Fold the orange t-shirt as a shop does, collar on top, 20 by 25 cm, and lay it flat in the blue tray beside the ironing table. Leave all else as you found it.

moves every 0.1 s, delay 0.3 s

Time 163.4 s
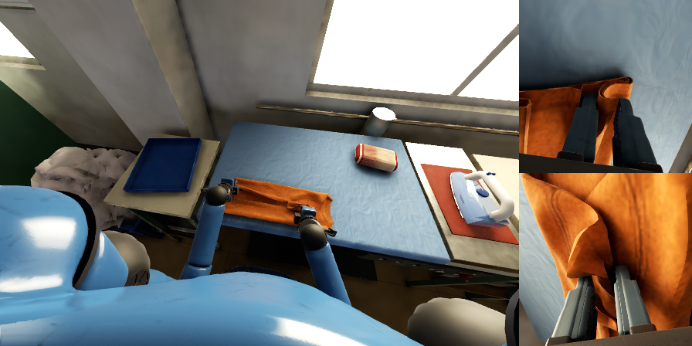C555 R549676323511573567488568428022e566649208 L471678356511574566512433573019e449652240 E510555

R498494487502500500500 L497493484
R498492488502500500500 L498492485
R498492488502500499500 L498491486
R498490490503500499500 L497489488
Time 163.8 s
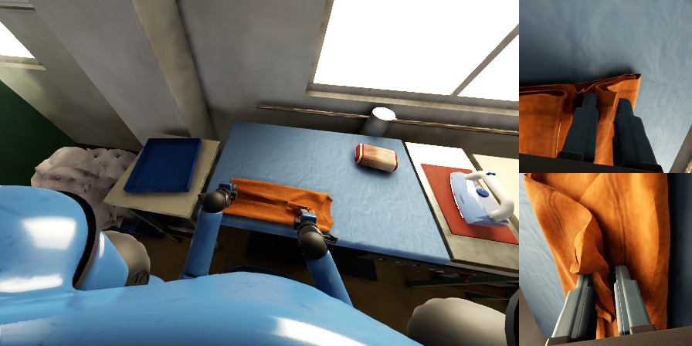C555 R548674318512571570488571430022e570647203 L470676349511574566512433573020e447651234 E510555

R499489492504500500500 L497488489
R500488493504500500500 L497487490
R500488494504500499500 L497486491
R500488495504500499500 L498486493
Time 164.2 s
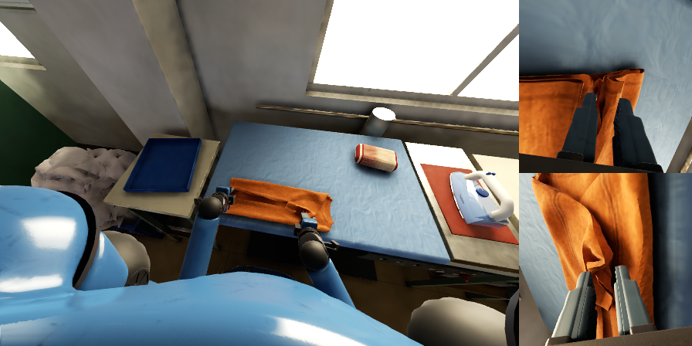C555 R547670313512568573489574433022e575644200 L469672343511574566512433573020e446650229 E510555

R501490496503500499500 L498487495
R501490497503500500500 L498489496
R501492498502500500500 L498491497
L499495499
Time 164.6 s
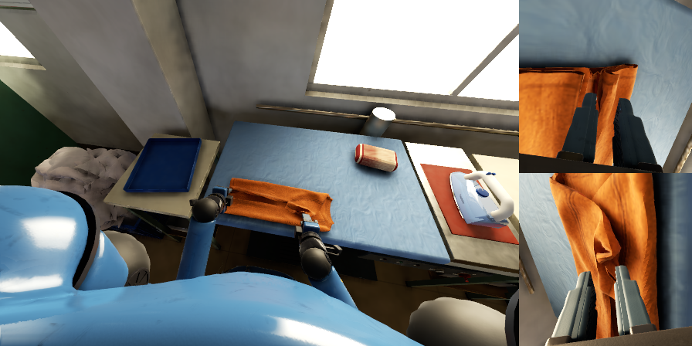C555 R547665311513563576490577438022e579643198 L468666340511574566512433573020e446649227 E510555

hold
R500499500
L500500500
R499500500500500500510
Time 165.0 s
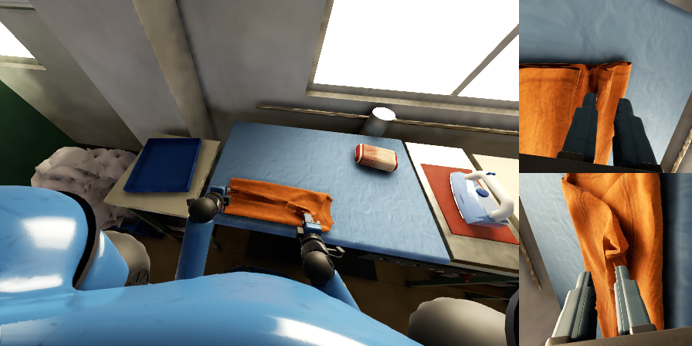C555 R548663310513561578490579439022e580642197 L467663339511574566512433573020e446650227 E510555

R497503501
R495505502499500500500
R493505503
R492506504499500500500
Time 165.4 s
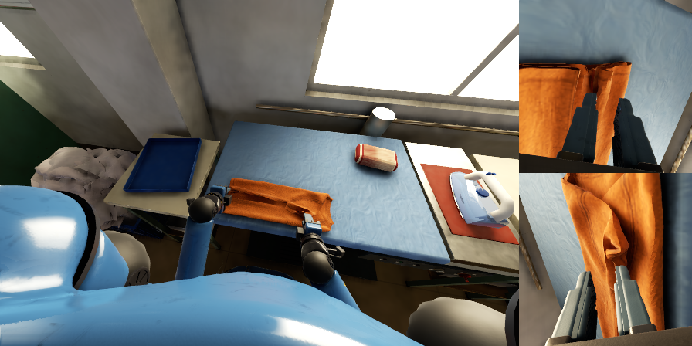C555 R547663310513561578490579439022e581642198 L467663339511574566512433573020e446650227 E510555

R492507505498500500500
R493506504
R494505503499500501500
R495504502
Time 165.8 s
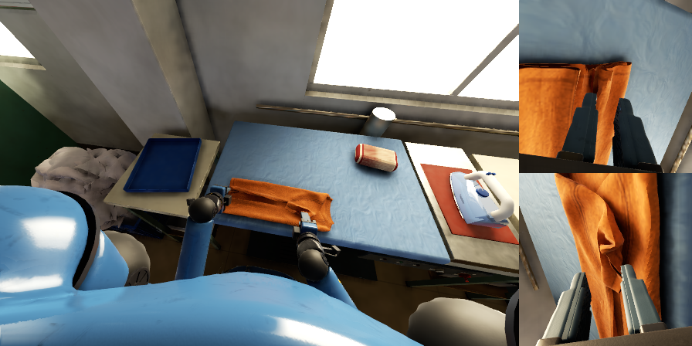C555 R544665311513563577490578438032e580644202 L467663339511574566512433573020e446650227 E510555

R497502501
hold
hold
R501500502497500500497
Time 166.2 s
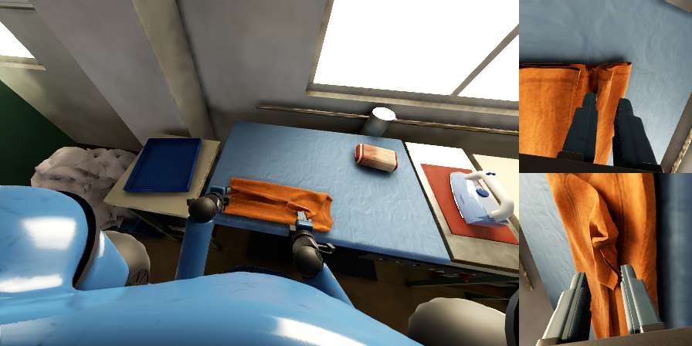C555 R542668313512564576489577437032e579645204 L467663339511574566512433573020e446650227 E510555

R502500503494500501500
R502500504493500501500
R502500505492500501500
R502500506491500502500
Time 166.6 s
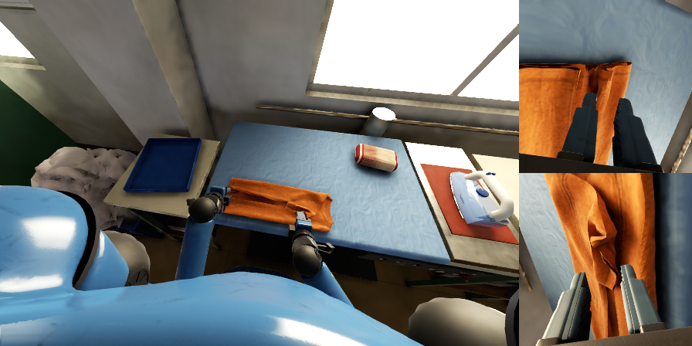C555 R542668313512566574489575435032e576646205 L467663339511574566512433573020e446650227 E510555

R503501506490500502500
R503501506489500501500
R502501506489500502500
R502501506488500502500
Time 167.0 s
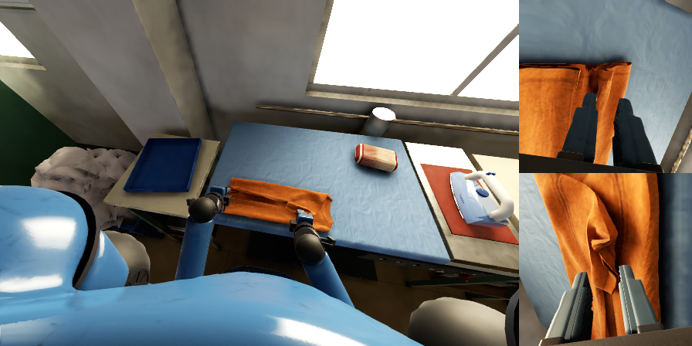C555 R543668316510575565487566426029e569649210 L467663339511574566512433573020e446650227 E510555

R503501506488500502500
R503501506488500502500
R503502506488500502500
R503505506488500502500
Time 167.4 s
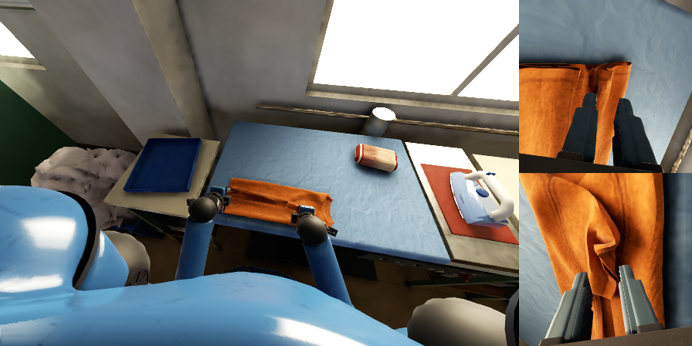C555 R544668318508586551486552415029e562652222 L467663339511574566512433573020e446650227 E510555

R503508506489500501500
R502510505490500501500
R501512503492500501500
R500512501495500501500
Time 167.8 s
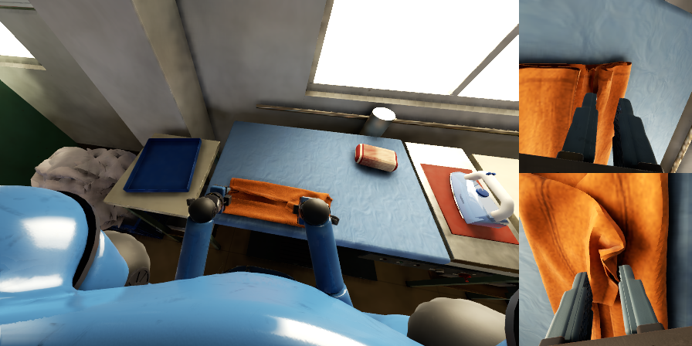C555 R545670321505594535485535408029e558653234 L467663339511574566512433573020e446650227 E510555

R500512499
R500511499
R500510500500500500500
R500506500
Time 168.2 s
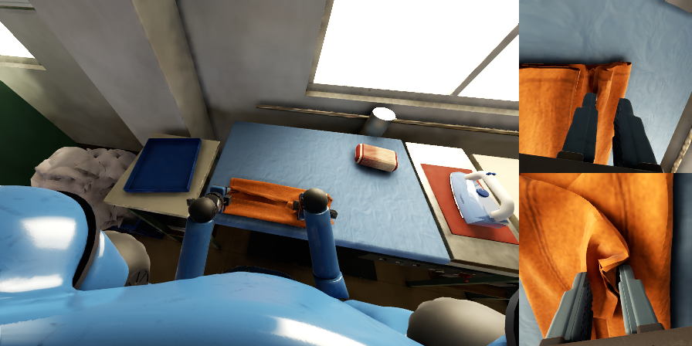C555 R546675322504597525485525404029e557653237 L467663338511574566512433573020e446650227 E510555

hold
hold
hold
hold
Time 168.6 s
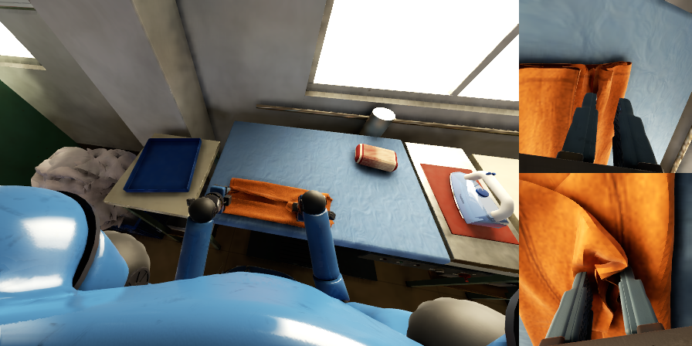C555 R546679322504597524485525404029e557653235 L467663339511574566512433573020e446650227 E510555

hold
R500500500500500500490
R500500500500500500490
R500500500500500500490
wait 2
R500499500500500500493
hold
R500500500
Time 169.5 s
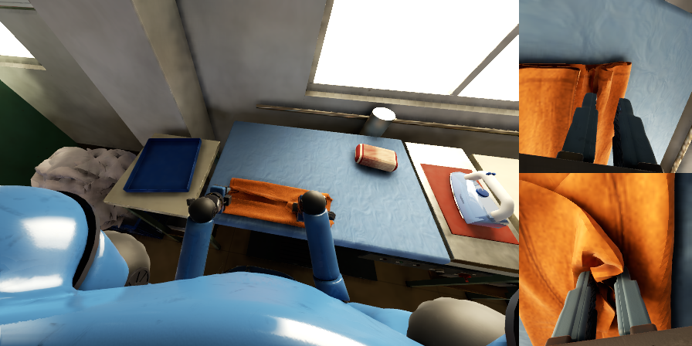C555 R546679322504597525485525404019e557653235 L467663339511574566512433573020e446650227 E510555

R500500500500500500504
hold
hold
hold
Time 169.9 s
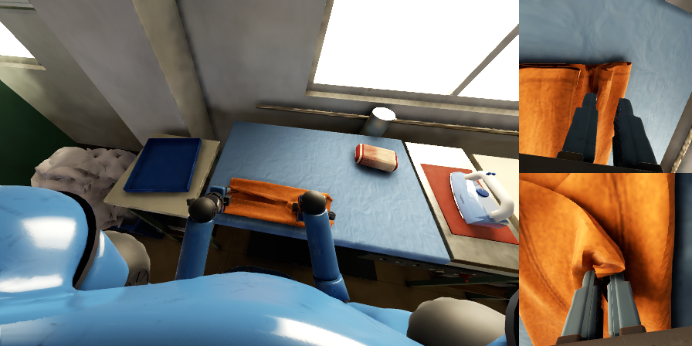C555 R546679322504597525484525404013e557653236 L467663339511574566512433573020e446650227 E510555

hold
hold
hold
R500500500500500500494
R500500500500500500494
R500500500500500500494
hold
R500500500500500500495
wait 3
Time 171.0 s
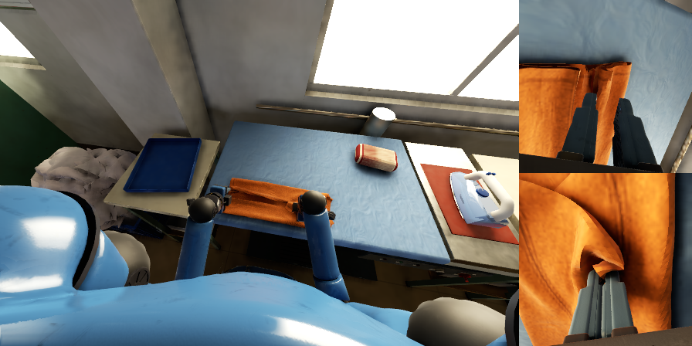C555 R546679322504597524484525404004e557653236 L467663339511574566512433573020e446650227 E510555

hold
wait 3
R500494500501500500500
R500488501503500500500
R500486502505500499500
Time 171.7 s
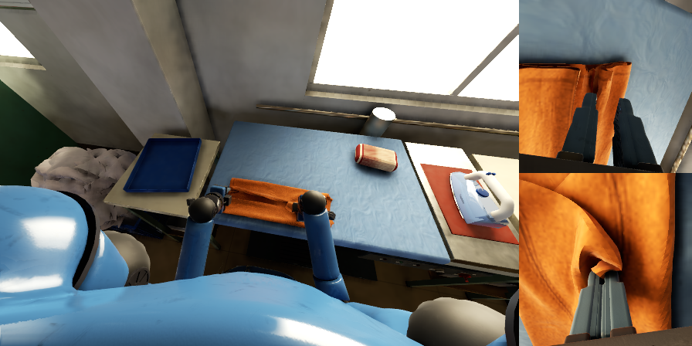C555 R546679322504597525484525404003e557653236 L467663339511574566512433573020e446650227 E510555

R501485503505500499500
R501483504506500499500
R501482505506500499500
R501483506505500499500
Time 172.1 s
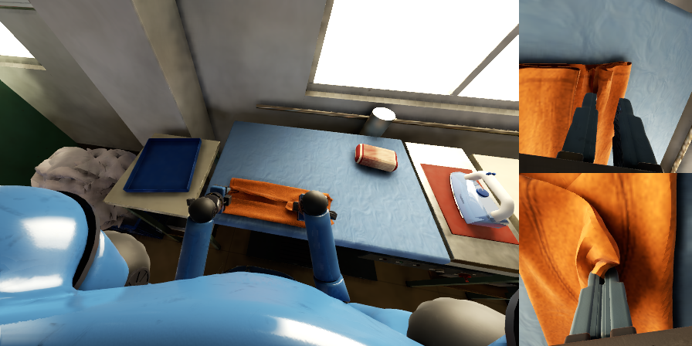C555 R546673323505595530485531406003e557653235 L467663339511574566512433573020e446650227 E510555

R501482508505500499500
R502481510504500499500
R502481513503500499500
R503481515504501500500
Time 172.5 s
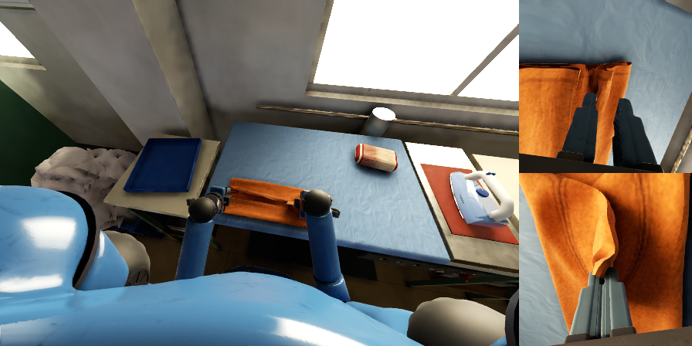C555 R546665326506592538485539409003e557653237 L467663339511574566512433573020e446650227 E510555

R503481518504500500500
R503483519504500499500
R503485520503500499500
R503488520
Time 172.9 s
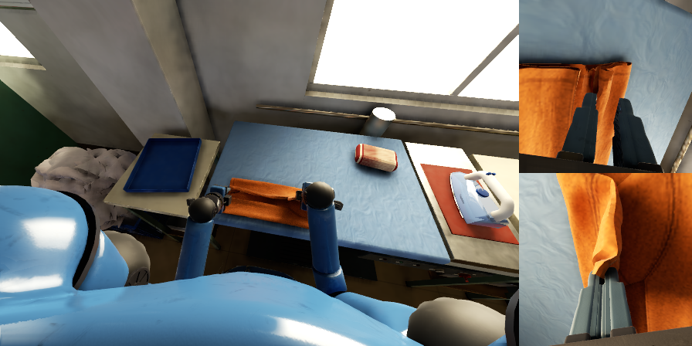C555 R547657332507590543485544411003e556653245 L467663339511574566512433573020e446650227 E510555

R504491521
R504492522499500500500
R504493522498500500500
R504494522498500501500
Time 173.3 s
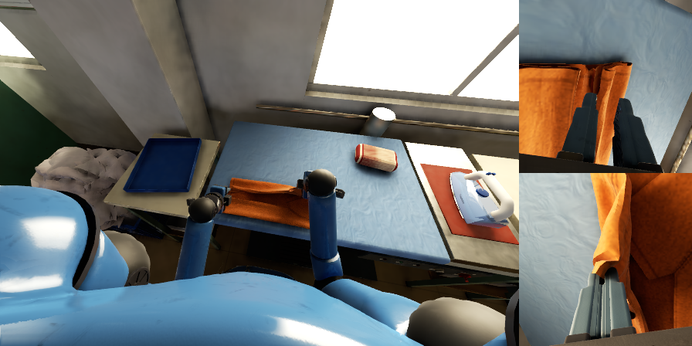C555 R549652341507589545486546412003e554651255 L467663339511574566512433573020e446650227 E510555

R503495522498500501500
R503497522498500500500
R504498521497500500500
R503501518496500501500
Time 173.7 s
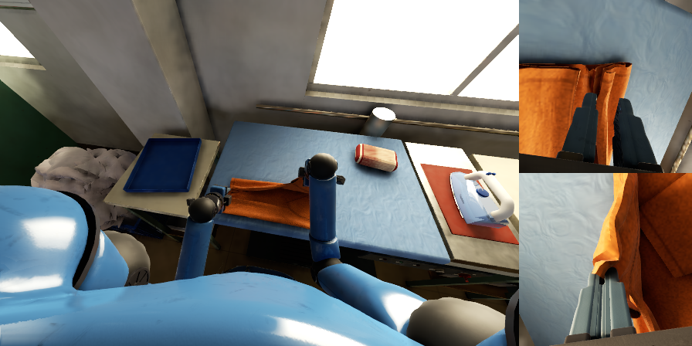C555 R550649351507590542485543411003e554648266 L467663338511574566512433573020e446650227 E510555

R503503517495500501500
R503505516495500501500
R502507514495500501500
R502509513495500501500
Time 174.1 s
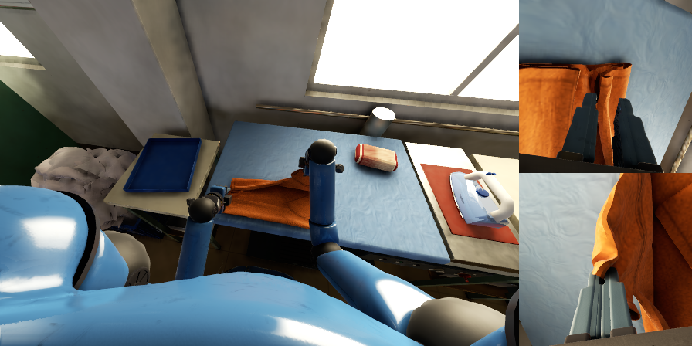C555 R552650360506593536485537408003e554644275 L467663338511574566512433573020e446650227 E510555

R502508512496500501500
R502508510497500500500
R502507508497500500500
R501504505
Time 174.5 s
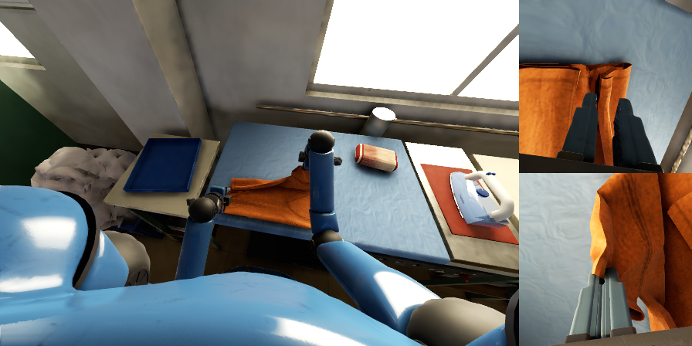C555 R553653366504596529485529406003e555640282 L467663338511574566512433573020e446650227 E510555

hold
hold
hold
hold
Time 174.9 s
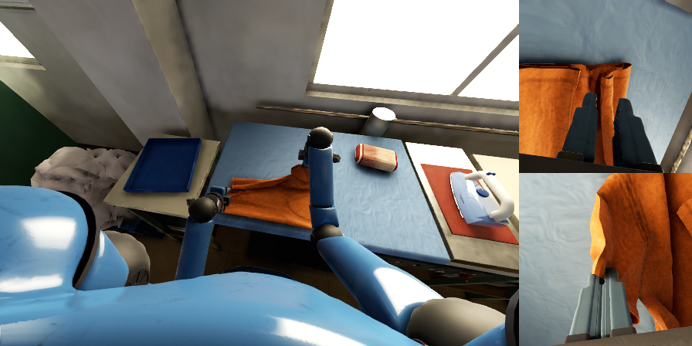C555 R553656368504596526485527405003e555639284 L467663338511574566512433573020e446650227 E510555

hold
R500500500499500500500
hold
hold
hold
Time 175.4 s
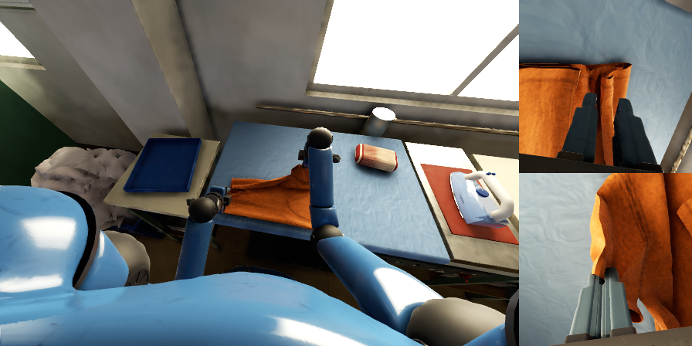C555 R553656368504596526485526405003e555639284 L467663339511574566512433573020e446650227 E510555

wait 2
R499499496502500500500
R499499492503500500500
R498499489504500499500
R498499488505500499500
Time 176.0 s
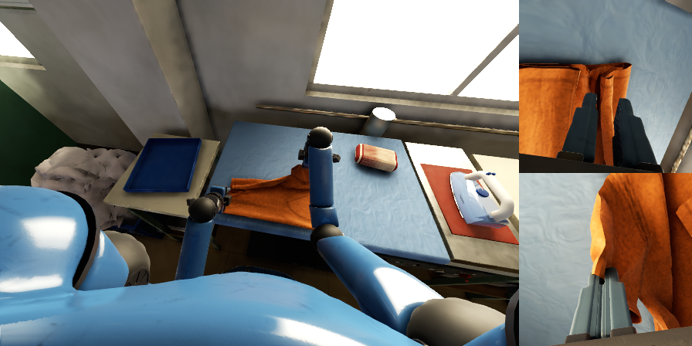C555 R553655368504596527485527405003e555639283 L467663338511574566512433573020e446650227 E510555

R498500487505500499500
R498500486505500499500
R497499486506500499500
R497499485506500499500
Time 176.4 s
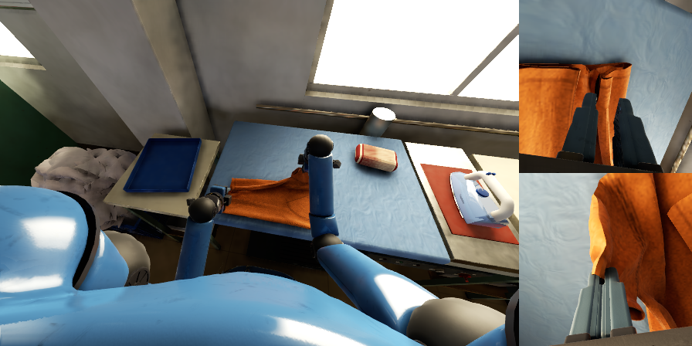C555 R552655363506594534485534407003e554643276 L467663339511574566512433573020e446650227 E510555

R498500483506500499500
R497501483507500499500
R497503482507500499500
R497505482507500499500
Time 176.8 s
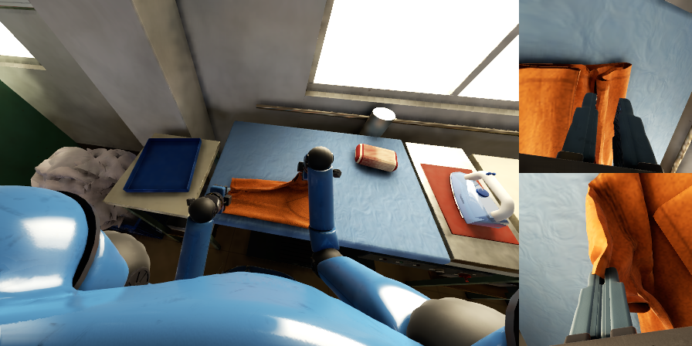C555 R551655356507590542486543411003e554648266 L467663338511574566512433573020e446650227 E510555

R497506482507500499500
R497507482507500499500
R497508483507500499500
R497508485507500499500
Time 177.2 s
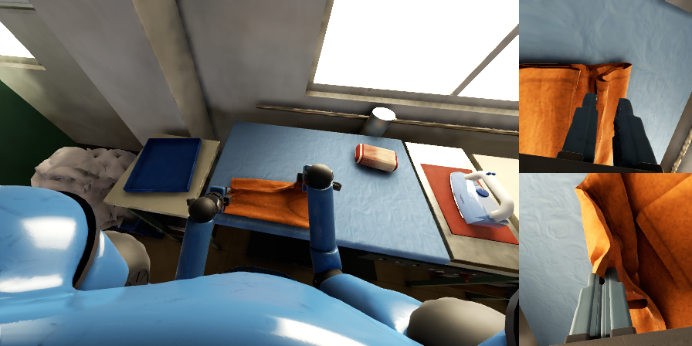C555 R550657348508585552486552416003e555652252 L467663339511574566512433573020e446650227 E510555

R497509486506500499500
R498511486506500499500
R498513486505500499500
R498514487505500499500
